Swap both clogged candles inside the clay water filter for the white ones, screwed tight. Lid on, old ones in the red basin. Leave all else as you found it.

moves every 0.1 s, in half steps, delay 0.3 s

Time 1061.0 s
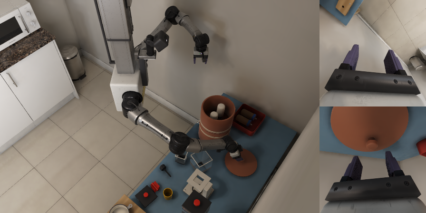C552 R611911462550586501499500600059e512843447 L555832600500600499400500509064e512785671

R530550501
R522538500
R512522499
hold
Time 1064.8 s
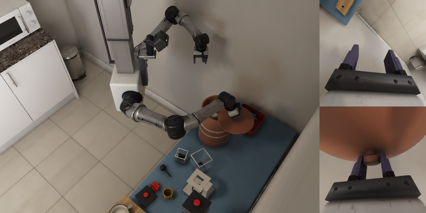C552 R600839491550586500499500600035e506805449 L555832600500600499400500509064e512785671

R449512577
R468522547
R488528519
R498526502e504506502
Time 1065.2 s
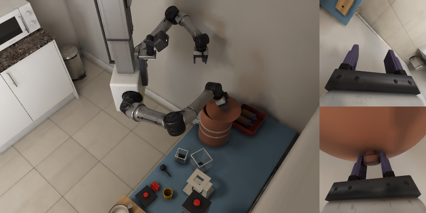C552 R586840510550586500499500600035e506800452 L554832600500600499400500509064e512785671

R502518500e502502500
R500508500e502502500
R500502500e500502500
hold
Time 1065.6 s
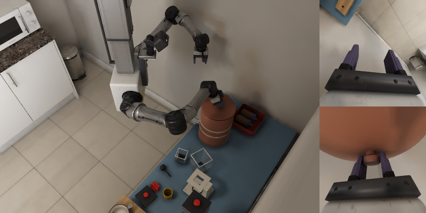C552 R581846518550586500499500600035e508801453 L554832600500600499400500509064e512785671

hold
R500502500500500500525
hold
hold
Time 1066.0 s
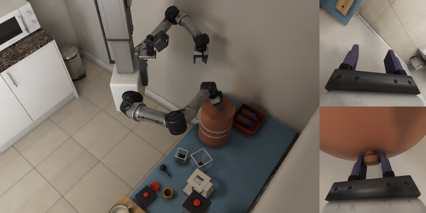C552 R581847518550587500499500600035e508801453 L555832600500600499400500509064e512785671

hold
hold
hold
R500496500
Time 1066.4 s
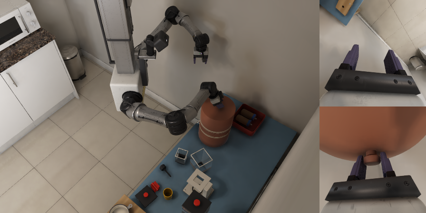C552 R581847518550586500499500600042e508801453 L555832600500600499400500509064e512785671

R500480500
R500460500
R502438500
R502420500
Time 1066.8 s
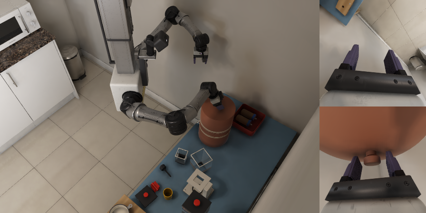C552 R581847518550587500499500600060e508801453 L555832600500600499400500509064e512785671

R500414500e487462513
R500418500e487462513
R500432500
R500450500
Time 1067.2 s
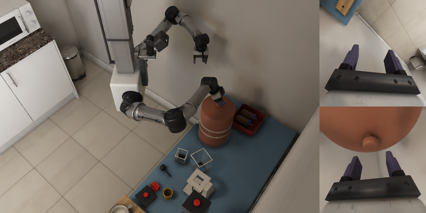C552 R581834518550587500499500600060e506797454 L555832600500600499400500509064e512785671

R500474500
R500490500
hold
hold
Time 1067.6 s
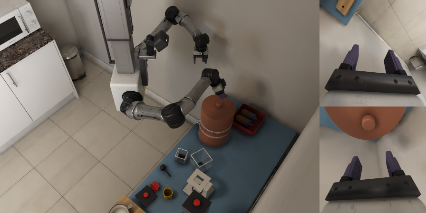C552 R581819518550587501499500600060e504790457 L555832600500600499400500509064e512785671

hold
hold
hold
hold
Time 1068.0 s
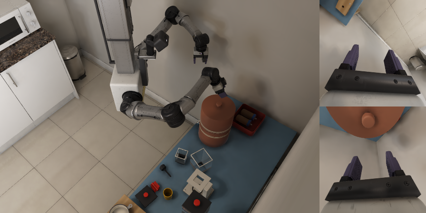C552 R581818518550587500499500600060e504790457 L555832600500600499400500509064e512785671

hold
hold
hold
hold
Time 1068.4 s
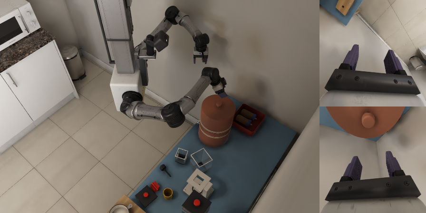C552 R581818518550587500499500600060e504790457 L555832600500600499400500509064e512785671

hold
hold
hold
hold
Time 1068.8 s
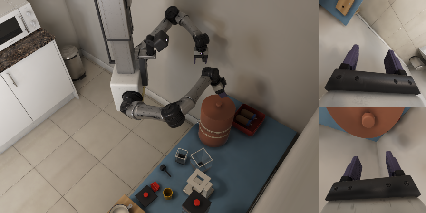C552 R581818518550587500499500600060e504790457 L555832600500600499400500509064e512785671

done
